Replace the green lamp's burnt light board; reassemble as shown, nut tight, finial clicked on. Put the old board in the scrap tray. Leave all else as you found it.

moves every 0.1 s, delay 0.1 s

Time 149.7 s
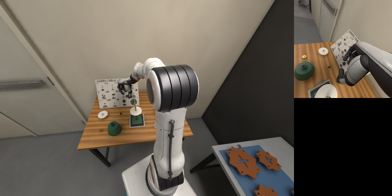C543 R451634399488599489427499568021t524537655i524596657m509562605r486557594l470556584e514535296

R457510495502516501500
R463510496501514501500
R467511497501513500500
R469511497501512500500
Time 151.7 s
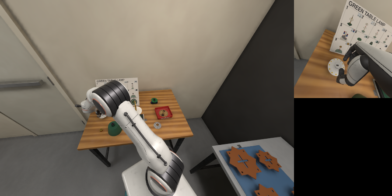C543 R395683395485599505516497599021t524537655i524596657m509562605r486557594l470556584e470557310

R502503500
hold
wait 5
R502498500
hold
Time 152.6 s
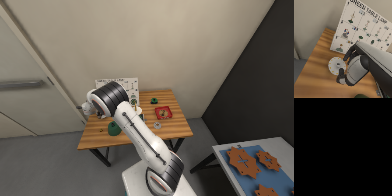C543 R395685395485599506516497599021t524537655i524596657m509562605r486557594l470556584e469558311

R502499500
hold
hold
R496501505
R492504509
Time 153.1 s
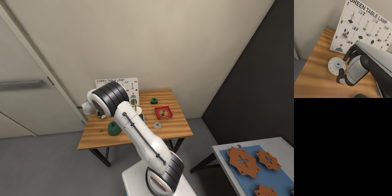C543 R395685395485599506516497599021t524537655i524596657m509562605r486557594l470556584e469558311

R494513507
R498518502
R500517500
R501511500
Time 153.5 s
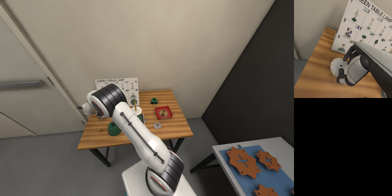C543 R392690398485599505516497599021t524537655i524596657m509562605r486557594l470556584e466563314

R502505500
R502503499
hold
Rt500502501i500497500
Rt500504501i500495500
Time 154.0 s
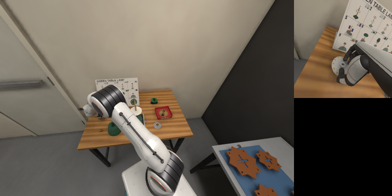C543 R392693398485599506516497599020t524537654i524596656m509562605r486557594l470556584e464565315

hold
Ri500495500
Ri501495500
Rt500501501i501495500
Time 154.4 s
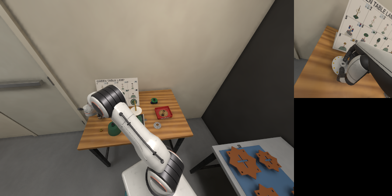C543 R392693398484599505516497599014t524541654i524592656m509561605r486557594l470556584e464565315

Rt500502501i501495500
Rt500503501i499500500
Rt500503501
Rt500503501i500501500
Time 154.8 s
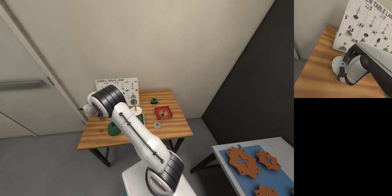C543 R392693398484599506516497599010t525543654i525588657m509561605r486557594l470556584e464565315

Rt500503501
Rt500500499i501497499
Rt500503498i501493497m500500496r500501497l501500497
Rt501507497i502489495m500499495r500500496
Rt501509497r500500496l501501496
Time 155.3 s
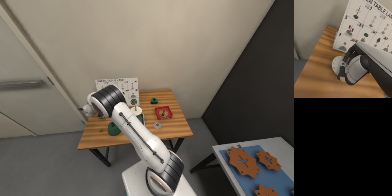C543 R392693398485599506516497599007t525546653i525587656m509562603r486557592l470556583e464565315

Rt501509497i502490496m500500495r500500496l501501496
Ri501490496m500500495r500500496
Rr500501496l500501497
Rm500500496r500501496l500501497
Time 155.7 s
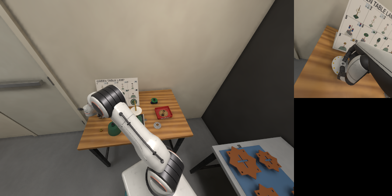C543 R392693398485599506516497599006t525547653i525587656m509561597r486557587l470557578e464565315

R502501499m500500496r500501496l500501497
R502498499
R502494499m500501496r500501496l500501497
R501488500t500507498i501492497
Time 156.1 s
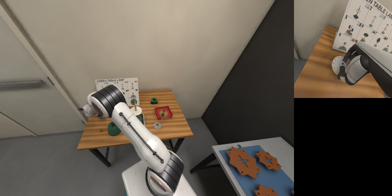C543 R392693398485599506516497599006t525547653i525586656m509561593r486558583l470558575e465564315

R501482500t500504499i501495498r500501497l500501498
R502471499t500503500i501496499m500502498r499502498l500501499
R504459499
R506451499t501504499i501495498r499502499
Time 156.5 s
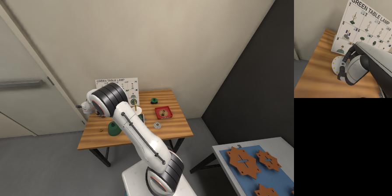C543 R392683397485599506516496599008t525546654i525587656m509563589r486559580l469560572e467561313

R510449498t501506497i501494497
R514449497t501507497i501493497
R518451497t501508497i501492497r500501500
R522453496t501509497i502491496
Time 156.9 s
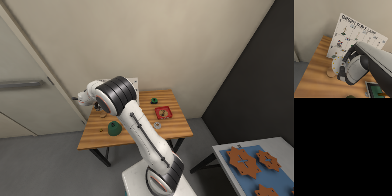C543 R397662397484599506516496599008t525546654i525586656m509564589r485560579l469560572e476550307

R526455495t501510496i502490495
R531456494
R535460493t501511496i501489495
R538464492
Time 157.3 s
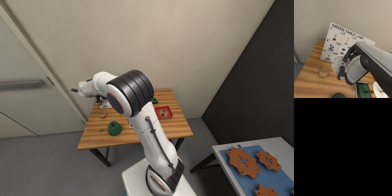C543 R409643395484599507516496599007t525546654i526586656m509564589r486561579l469560572e489541299

R541467492
R544472492
R546475492
R547478491
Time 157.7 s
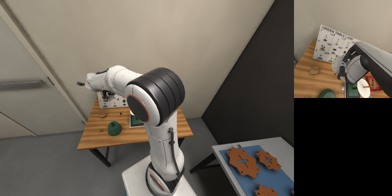C543 R426630391484599506516496599007t525547654i525586656m509564589r486561579l469560572e504535288

R549481490
R551485490
R551489491
R551492491499501499500
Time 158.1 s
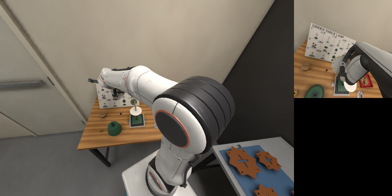C543 R447623387484599506516496599007t525547654i525586656m509564589r486561579l469560572e518532276

R551496490
R550501490
R547506491
R535511494
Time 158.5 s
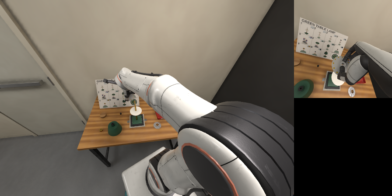C543 R468623383484599506517497599007t525547654i525586656m509564589r486561579l469560572e526533262

R523514496
R511509498
hold
hold
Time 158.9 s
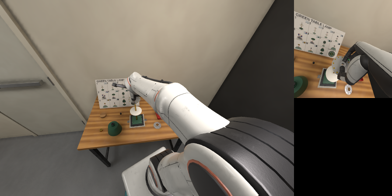C543 R477627382484599505517497599007t525547654i525586656m509564589r486561579l469560572e527534256

R500500500t501507497i501493497
Rt501504499i501495499
hold
Ri501495498
